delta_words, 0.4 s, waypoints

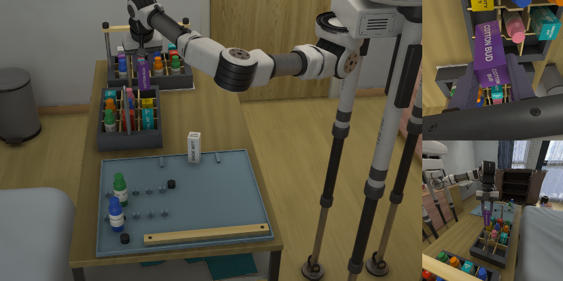R -208 755 1461, -9 96 28, -95 0 -30, 33. Base. Camera 959, 0 58 82, 100 0 0

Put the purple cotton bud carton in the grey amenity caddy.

R left 52 down 24 away 70 cw 9 close 1 B500500500
